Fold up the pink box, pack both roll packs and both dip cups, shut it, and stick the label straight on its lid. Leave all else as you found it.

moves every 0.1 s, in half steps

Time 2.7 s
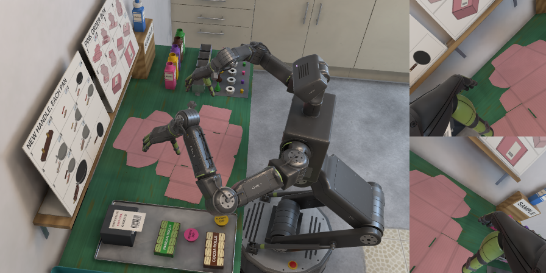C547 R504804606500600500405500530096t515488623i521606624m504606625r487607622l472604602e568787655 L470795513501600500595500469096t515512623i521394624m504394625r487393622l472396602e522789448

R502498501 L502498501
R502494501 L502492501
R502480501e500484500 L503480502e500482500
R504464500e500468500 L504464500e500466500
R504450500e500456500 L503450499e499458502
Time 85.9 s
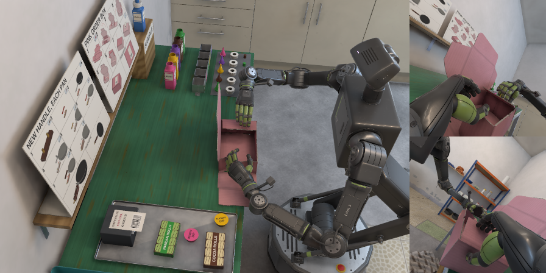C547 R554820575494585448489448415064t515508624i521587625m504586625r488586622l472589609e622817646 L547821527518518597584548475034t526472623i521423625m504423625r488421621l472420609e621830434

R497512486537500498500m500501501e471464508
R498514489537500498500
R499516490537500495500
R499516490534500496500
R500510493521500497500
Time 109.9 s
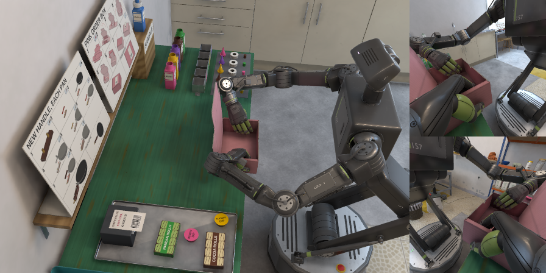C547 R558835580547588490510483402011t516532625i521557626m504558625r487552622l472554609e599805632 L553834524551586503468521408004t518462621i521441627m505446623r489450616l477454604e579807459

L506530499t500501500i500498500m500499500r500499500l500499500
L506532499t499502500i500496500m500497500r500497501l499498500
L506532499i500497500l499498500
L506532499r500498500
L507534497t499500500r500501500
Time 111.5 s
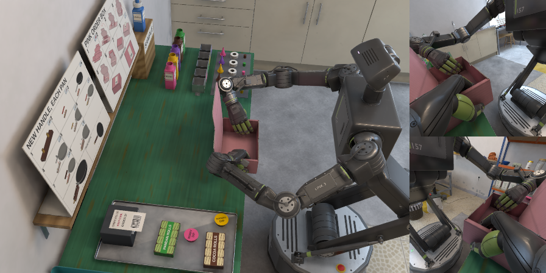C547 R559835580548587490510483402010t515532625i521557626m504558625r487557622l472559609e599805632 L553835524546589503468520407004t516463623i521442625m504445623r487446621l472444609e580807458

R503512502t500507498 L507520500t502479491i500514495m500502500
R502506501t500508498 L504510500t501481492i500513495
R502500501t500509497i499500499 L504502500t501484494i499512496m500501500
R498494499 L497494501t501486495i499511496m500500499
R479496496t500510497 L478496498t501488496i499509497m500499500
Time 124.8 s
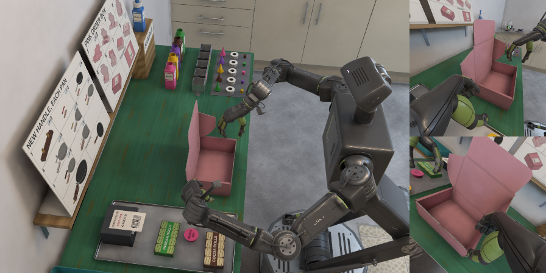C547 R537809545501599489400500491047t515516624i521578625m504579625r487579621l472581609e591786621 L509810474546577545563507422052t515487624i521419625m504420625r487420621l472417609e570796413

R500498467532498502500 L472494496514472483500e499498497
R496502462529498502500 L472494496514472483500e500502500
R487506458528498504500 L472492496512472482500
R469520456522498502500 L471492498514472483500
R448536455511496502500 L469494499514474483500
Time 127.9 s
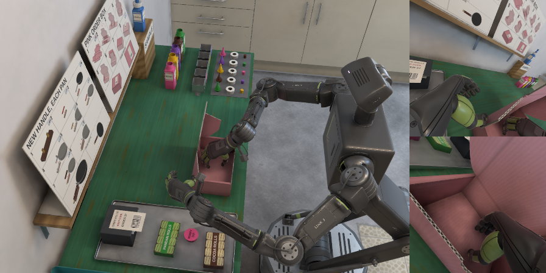C547 R520838530497599513401498488047t515515624i521576625m504579625r487579621l472581609e576794597 L490805489519544588598500479051t514486624i521420625m504420625r487419621l472417609e575803411

L559496560493472500500
L538496574494474501500t502505500
Ri501510500 L509496582494474501500t503506501
L477496576497476501500t504506501
L447498556499482502500
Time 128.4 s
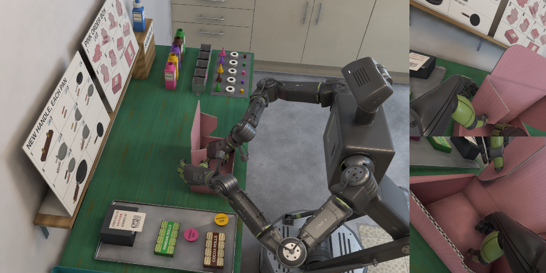C547 R520838530497599513401498488047t515516624i521578625m504579625r487579621l472581609e577794597 L497805506494549587600500507054t514489624i521420625m504420625r487419621l472417609e574802411

Rt500499500 L447500535499490502500
R503514502 L472500518t502499500
Lt502497500
hold
Rt500498500 Lt501496500
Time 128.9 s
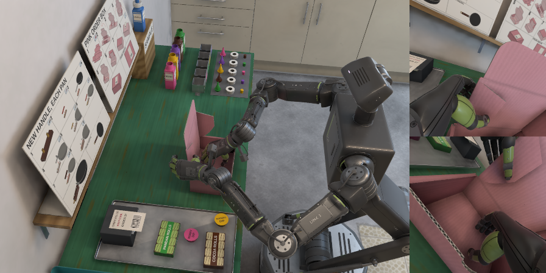C547 R520838530497599513401499488047t515517624i521580625m504579625r487579621l472581609e576794597 L490805511490550586599500511056t516490625i521420625m504420625r487419621l472417609e570803418

Ri502506501 Lt501495499
L519496489500504500500
Rt500497500 L552496467501512498500t500495499
Ri501506501 L559498438501522498500t500497500
Ri501506501 L539498418504530498500e549502443
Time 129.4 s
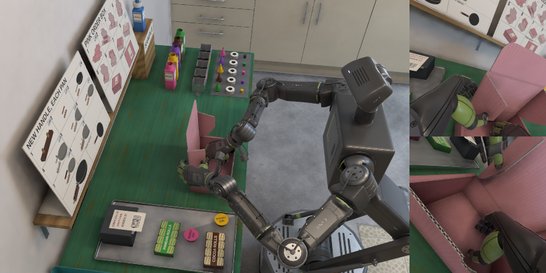C547 R520838530496599513401498488049t515514624i521580626m504579625r487579621l472581609e576794597 L499805502501549587600500499051t516485624i521420625m504420625r487419621l472417609e576801409

L510500404506532499500t499500500e537520472
Rt500501501i501505501 L487500399503534499500t499502500e515514491
Rt500501500 L481496419500530500500
Ri502505500 L490496460
Rt500502500i502505500 L498498492
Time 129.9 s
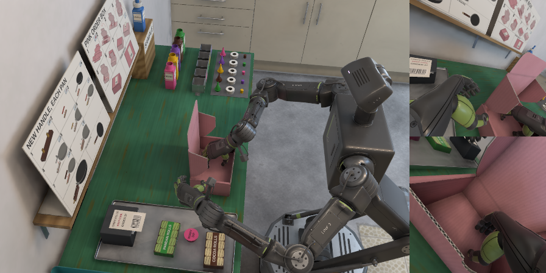C547 R520838530496599513401498488049t515515624i521579626m504579625r487579621l472581609e577794597 L499805483521547586597500477052t516486624i521420625m504420625r487419621l472417609e580803406

Rt500501500i502505500 L502500501500500500500
hold
hold
Ri502504500 L499498502
hold
R503506502i501503501e501494498 L501490503e500490500
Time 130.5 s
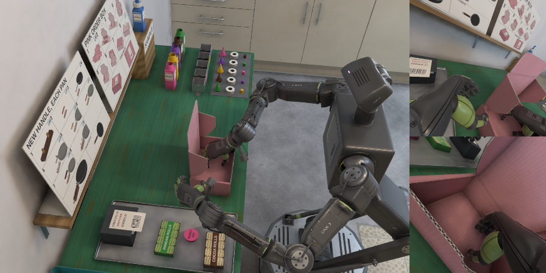C547 R520838530497599513401498488049t515515624i521579625m504579625r487579621l472581609e576794597 L498805483521547586597500477052t516487624i521420625m504420625r487419621l472417609e580803406

R503492502e501480498 L502476501e500476500
R503470502e500464500 L502458501e500462500
R503450502i500499500e498454499 L503448502e498456499
R503444502i499497499e498454499 L504446500e497456501
R503452502i499496499e498458499 L504454500e499458502
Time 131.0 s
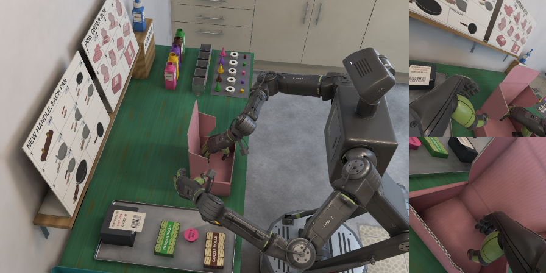C547 R520829530498599514401500488049t515515624i522581626m504579625r487579621l472581609e576785597 L498794483521547586597500477052t516487624i521420625m504420625r487419621l472417609e580794405

R502456501e499458497 L503456502e498458503
R502460501e501458498 L502458504e498458503
R502468501e501462498 L502466504e501462503
R503484502
hold
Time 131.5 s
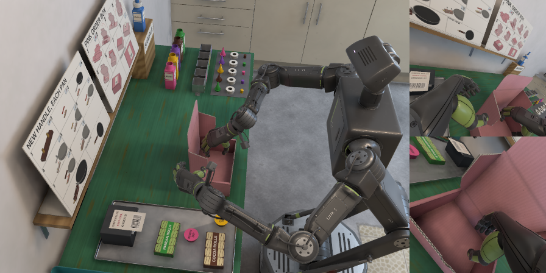C547 R520821530498599514401500488048t515515624i521578625m504579625r487579621l472581609e577775597 L498786483521547586597500477052t516487624i521420625m504420625r487419621l472417609e580784405

hold
R502494501
L502494501
R503494502 L503496499499500502500t499505500i500495500m500495500r500495500l500496500
R522478502495500504500 L503500485487500506500t499514500i500486500m500486500r500486500l500487498
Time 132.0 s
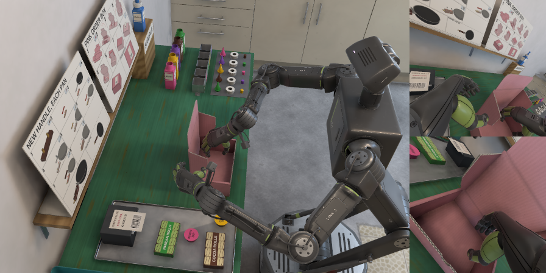C547 R521820530498599514401500488048t515515624i521578625m504579625r487579621l472581609e577775597 L498786482520548585597500477057t515489624i521417625m504417625r487417622l472414609e580784405

R546458503487502508500 L502504468472502510500
R559454512485502509500 L503502462466502512500t500509500
R561458523485500509500 L504502460465502513500
R561466535485500509500 L503506462465502513500
R559472541484500506500 L503508462465500513500
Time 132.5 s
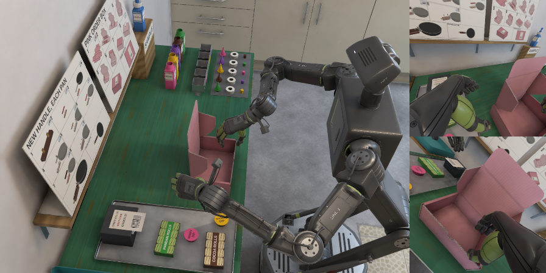C547 R534810534490599501401490489048t515515624i521578625m504579625r487579621l472581609e584775610 L498789472515572568597503475080t515501624i521406625m504406625r487406621l472404607e581778401

R550476551484498506500 L508510458465500513500
R542478560482494505500e575486579 L516516453465498510500
R529476569481492504500 L532528447465496510500
R517478573482492502500 L547538442466492509500
R513480575482492502500 L554544435465490506500
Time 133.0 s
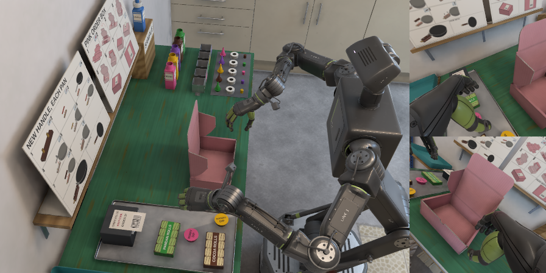C547 R543804552485597483403482486048t515515624i521578625m504579625r487579621l472581609e605772631 L505798455504592538598505478080t515501624i521406625m504406625r487406621l472404607e589772392

R512480574482492502500 L557548434466490504500
R512480574482492502500 L557550434465490506500
R509480575482492502500 L557548434465490506500
R509482575482492502500 L556548436467490507500
R508480572482492502500 L552548438468490505500
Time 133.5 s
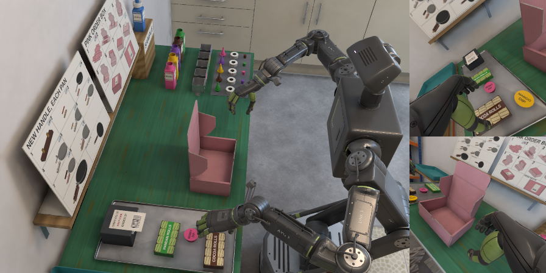C547 R546798572484593466404477482048t515515624i521578625m504579625r487579621l472581609e632763643 L519812435495600507599506487080t515501624i521406625m504406625r487406621l472404607e606765382

R506486547486496503500 L535530461479494503500
R502494518 L514510485
L501500498
hold
hold
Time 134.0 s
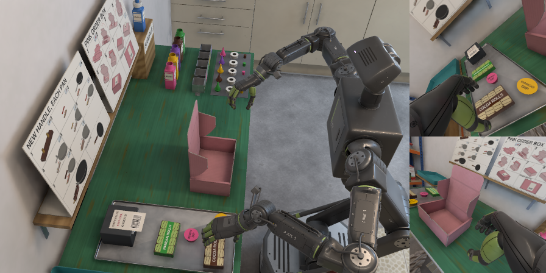C547 R546797576484591462405475482048t515515624i521578625m504579625r487579621l472581609e639760644 L522815431494600501599506489080t515501624i521406625m504406625r487406621l472404607e610763381

hold
hold
R504498500
hold
R503498499
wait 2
L493528503500498500500t500504500i500496500m500496500r500495500l500497499
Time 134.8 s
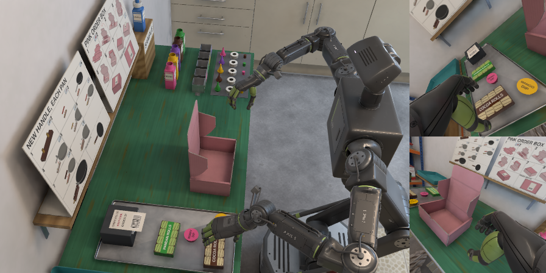C547 R547797575484591462405476482048t515515624i521578625m504579625r487579621l472581609e639760644 L522815432494600501599506489080t515501624i521406625m504406625r487406621l472404607e610763381

L484558506500496500500
L481572507
L482568505e480530513
L491560503
L497544501
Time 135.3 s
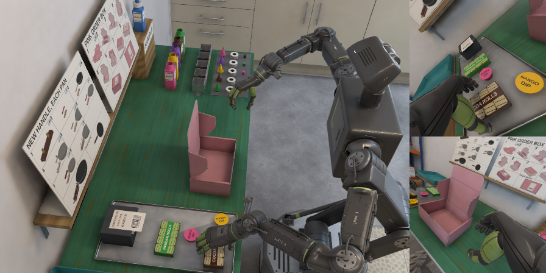C547 R547797575484591462405476482048t515515624i521578625m504579625r487579621l472581609e639760644 L517832433495600501599506491088t515505624i521402625m504402625r487401621l472401605e605771384

L503526499
hold
hold
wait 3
L501496498
hold
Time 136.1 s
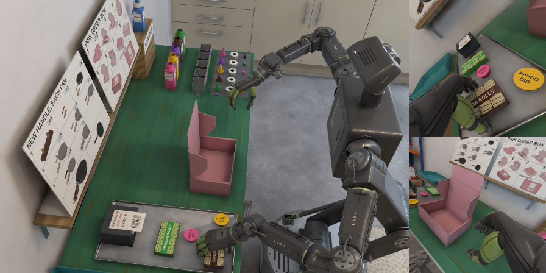C547 R547797575484591462405476482048t515515624i521578625m504579625r487579621l472581609e639760644 L518836433494600501599506491088t515505624i521402625m504402625r487401621l472401605e605772384

hold
L503498499
hold
Lt500493500i500506500m500505500r501505500l500504502
hold
Lt500494500i500506500m500505500r500505500l500504502
Lt500494500i500506500m500505500r500505500l500504502
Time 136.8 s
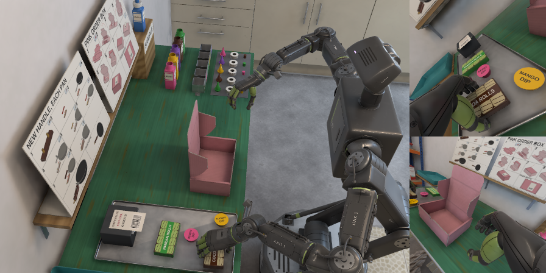C547 R547797575484591462405476482048t515515624i521578625m504579625r487579621l472581609e639760644 L518836433494600501599506491076t515498624i521408625m504407625r488406621l472405607e605772384

Lt500494500i500506500m500505500r500505500l500504502
Lt500494500i500506500m500505500r500505500l500504501
Lt500499500i500500501m500505500r500505500l500504501
Lt500499500i500502500m500500501r500506500l500505500
Lt500492500i500505500m500501500r500506500l499503499
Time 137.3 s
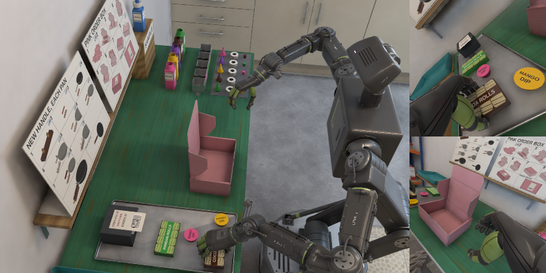C547 R547797575484591462405476482048t515515624i521578625m504579625r487579621l472581609e639760644 L518836433494600501599506491068t515495624i521412626m504412625r488413621l473415610e605772384

Lt501484500i500508500m500502500r500501500l499500499
Lt501479499i499509500m500505499r500501500
hold
Li500511500
Lt500481499l500501500
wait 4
L502490501
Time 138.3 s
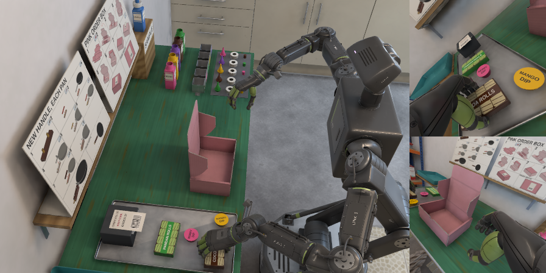C547 R547797575484591462405476482048t515515624i521578625m504579625r487579621l472581609e639760644 L518836433495600501599505491065t515493625i521413625m504412625r487412621l473417609e605772384

L507446500
L513398501
L526388522
L535406553
L533440588500502500500
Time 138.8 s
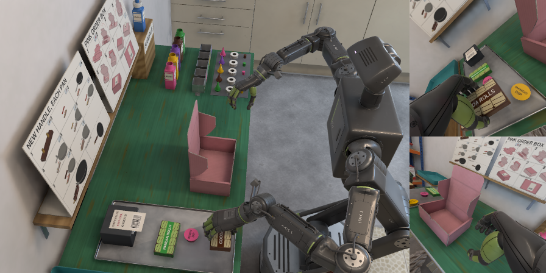C547 R547797575484591462405475482048t515515624i521578625m504579625r487579621l472581609e639760644 L523813440494600500599506490065t515493625i521413625m504412625r487412621l472417609e606766382

L526466614500504500500
L521478626500506500500e419546552
L519480625
L519482625500504500500
L523486627
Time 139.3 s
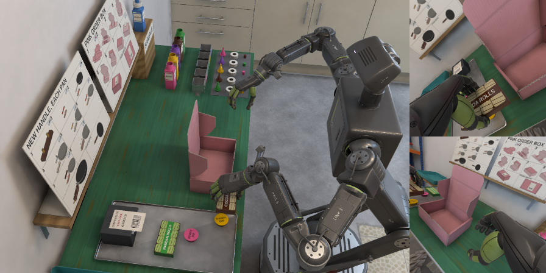C547 R546797575484591462405476482048t515515624i521578625m504579625r487579621l472581609e639760644 L529808474494600501599506486065t515493625i521413625m504412625r487412621l472417609e586778397

L523490627500504500500
L521494626e423526608
L519498625501502498500t499482499e431518615
L513500623500502500500e442516619
L489506617e456512612
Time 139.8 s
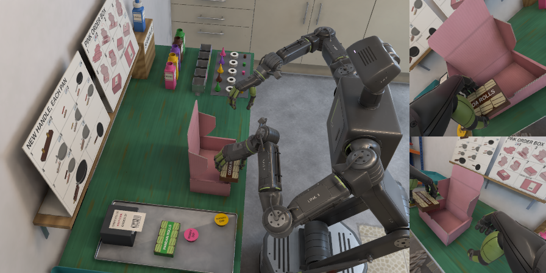C547 R547797576484591462405476482048t515515624i521578625m504579625r487579621l472581609e639760644 L533808505495600500599505485065t515493625i521413625m504412625r487412621l472417609e566785427

L460516605502502501500e469504599
L441540583
L438564560
L459594531
L483608508
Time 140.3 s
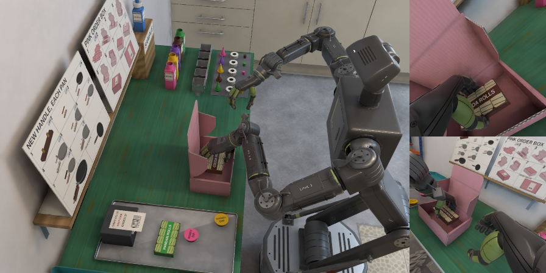C547 R546797576484591462405476482048t515515624i521578625m504579625r487579621l472581609e639760644 L520825526495600500599505484065t514493625i521413626m504412625r487412621l472417609e563790446

L499588494e520534494
L502554494
L500522496
Lt501481499
L502498497
hold
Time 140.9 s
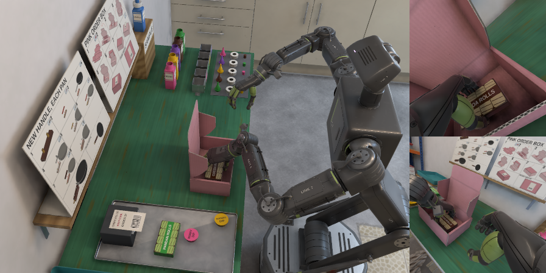C547 R547797576484591462405476482048t515515624i521578625m504579625r487579621l472581609e639760644 L520836526494600501599506484065t514493625i521413626m504412625r487412621l472417609e566795445

hold
hold
L502498497
L502498494
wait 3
L501500498t500491500i499505500m500502500r500501500
Lt499500500i500501500m500501500r500501500
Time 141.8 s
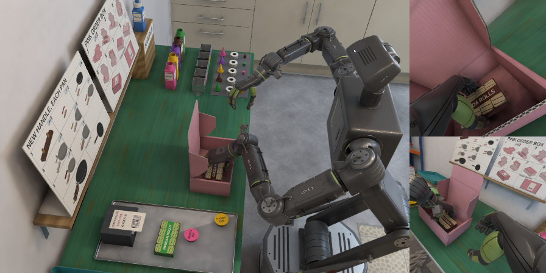C547 R547797576484591462405476482048t515515624i521578625m504579625r487579621l472581609e639760644 L520836525495600501599506484066t515493625i521413625m504412625r487412621l472417609e566795445

Lt500502500i500498500m500498500r500498500l500498500
Lt500504500i500496500m500496500r500495500l500496500
L503498499t500506500i500493500m500493500r500493500l500492499
Li500495500m500495500l500493498
Ll500494498
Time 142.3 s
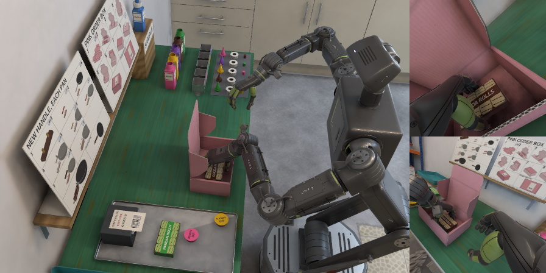C547 R547797576484591462405476482048t515515624i521578625m504579625r487579621l472581609e639760644 L520836525494600501599506484080t514500625i521406626m504406625r487405621l473409608e566795445

Ll500496498
hold
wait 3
L502468497
L502418497
L513388487
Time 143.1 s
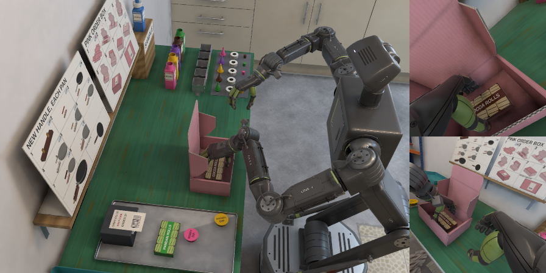C547 R547797576484591462405476482048t515515624i521578625m504579625r487579621l472581609e639760644 L520828525494600501599506484080t514501625i521406626m504406625r487405621l473408608e564793445

L536390471e480456480
L552414445
L564442420
L555466397
L527484381
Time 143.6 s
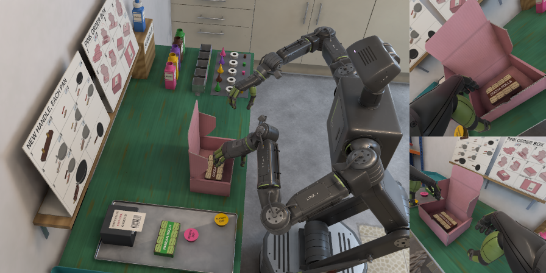C547 R547797576484591462405475482048t515515624i521578625m504579625r487579621l472581609e639760644 L533808509493600501598507484080t514501625i521406626m504406625r487405621l473408608e565786430

L501494377
L486498374e563472384
L470502381e566464395
L450504389498500499500
L431508401
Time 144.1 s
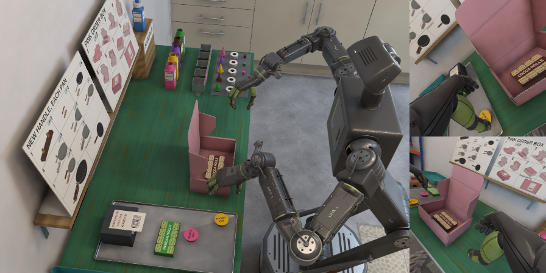C547 R547797575484591462405475482048t515515624i521578625m504579625r487579621l472581609e639760644 L524808474494600501598506483080t514501625i521406626m504406625r487405621l473408608e581779402

L413510413
L404514424
L400514426
L401512424
L403512425
